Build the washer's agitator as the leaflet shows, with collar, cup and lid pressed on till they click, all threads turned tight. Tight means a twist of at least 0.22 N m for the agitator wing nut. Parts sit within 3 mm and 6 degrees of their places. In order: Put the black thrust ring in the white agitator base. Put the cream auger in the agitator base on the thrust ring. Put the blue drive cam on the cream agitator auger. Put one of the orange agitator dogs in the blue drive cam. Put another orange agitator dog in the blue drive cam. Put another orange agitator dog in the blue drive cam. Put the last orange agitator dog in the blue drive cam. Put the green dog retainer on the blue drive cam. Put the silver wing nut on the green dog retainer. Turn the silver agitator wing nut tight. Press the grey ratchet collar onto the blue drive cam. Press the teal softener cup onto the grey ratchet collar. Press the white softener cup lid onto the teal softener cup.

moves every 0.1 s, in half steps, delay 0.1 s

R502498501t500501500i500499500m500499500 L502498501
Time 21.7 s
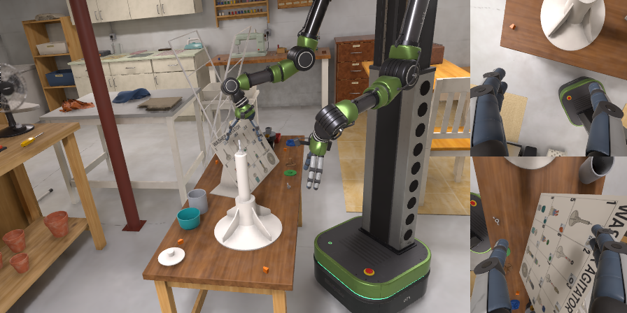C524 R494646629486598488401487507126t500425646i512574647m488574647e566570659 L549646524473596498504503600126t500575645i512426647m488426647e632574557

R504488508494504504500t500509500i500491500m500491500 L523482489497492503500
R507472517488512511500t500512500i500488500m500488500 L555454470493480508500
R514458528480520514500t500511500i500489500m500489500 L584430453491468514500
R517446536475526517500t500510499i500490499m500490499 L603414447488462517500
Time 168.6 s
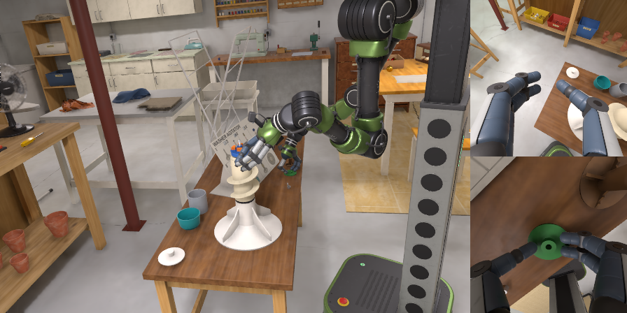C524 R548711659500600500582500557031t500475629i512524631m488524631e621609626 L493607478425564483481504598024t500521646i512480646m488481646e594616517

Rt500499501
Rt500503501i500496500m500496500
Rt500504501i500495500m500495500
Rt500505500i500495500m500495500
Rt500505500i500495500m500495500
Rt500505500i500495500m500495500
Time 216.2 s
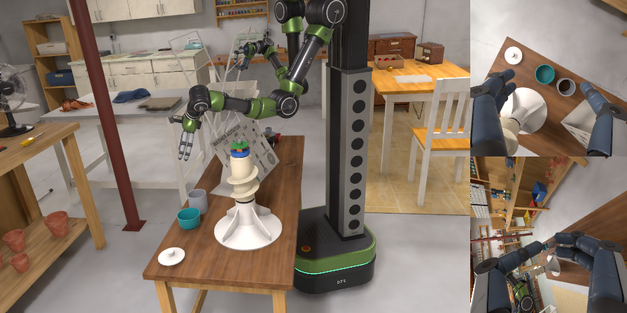C524 R491588751429556458533580550015t500483630i512516631m488516631e568616717 L435633569461591484477507597103t500560646i512440647m488440647e538602594

L524618565495494528500
L525622576494496530500
L525626576496496530500
L526626572498498531500
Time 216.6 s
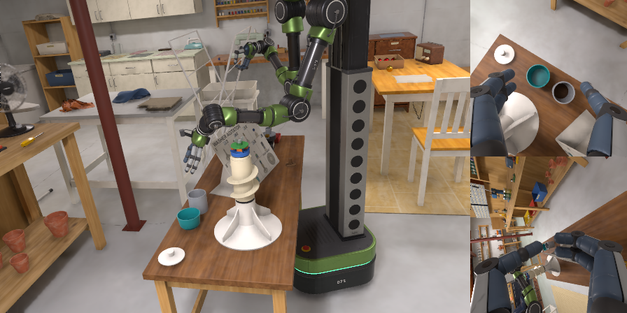C524 R491588750429556458533580550015t500483630i512516631m488516631e568616717 L437651577450584480473506596103t500560646i512440647m488440647e551609602

L526624566498500529500
L525616557499500527500
L520596545500500523500
L517572531502500518500
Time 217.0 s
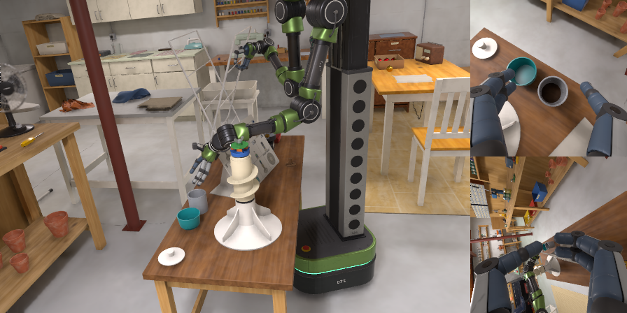C524 R491588751429556458533580550015t500483630i512516631m488516631e568616717 L440670587437575479471503596103t500560646i512440647m488440647e561613608

L511544518
hold
hold
hold
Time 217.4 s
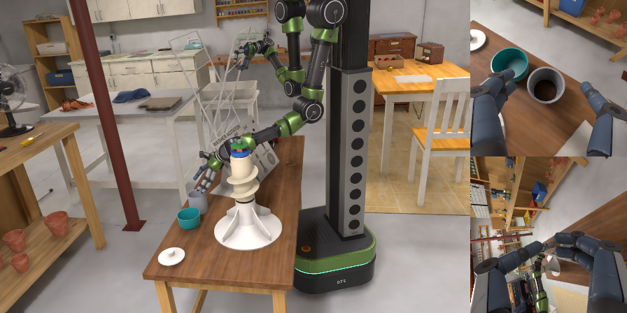C524 R491588751429556458533580550015t500483630i512516631m488516631e568616717 L442680591432570479471500596103t500560646i512440647m488440647e564614609

hold
hold
L492524493
L482550490499502502500
L480572489
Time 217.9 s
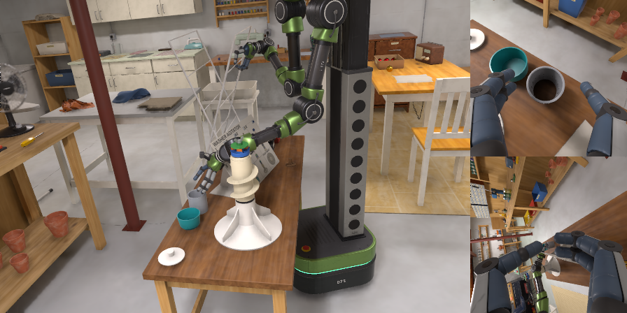C524 R491588751429556458533580550015t500483630i512516631m488516631e568616717 L442681591432570479471500596103t500560646i512440647m488440647e564614609

L488576492
L497566497
L501550498
L503530499
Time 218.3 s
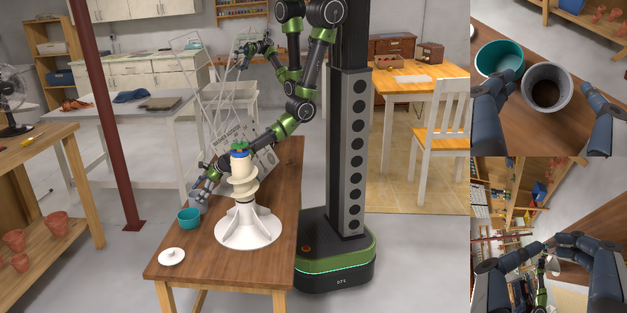C524 R491588750429556458533580550015t500483630i512516631m488516631e568616717 L439692590431570480472500596103t500560646i512440647m488440647e555611606

hold
hold
hold
hold
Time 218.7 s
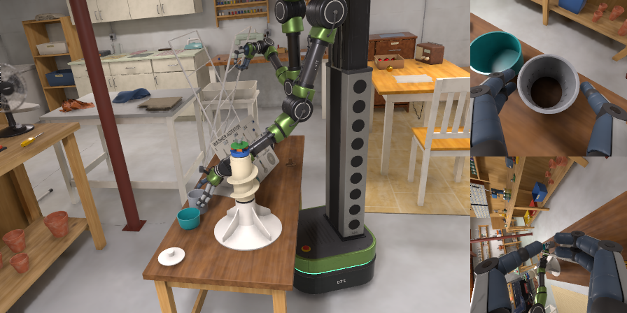C524 R491588751429556458533580550015t500483630i512516631m488516631e568616717 L439696590431570480472500596103t500560646i512440647m488440647e552610605

Lt500497500i500504500m500504500
Li500505500m500505500
Lt500497500i500505500
Lt500496500i500505500m500505500
Li500505500m500505500
Lt500496500i500505500m500505500
Lt500496500i500505500m500505500
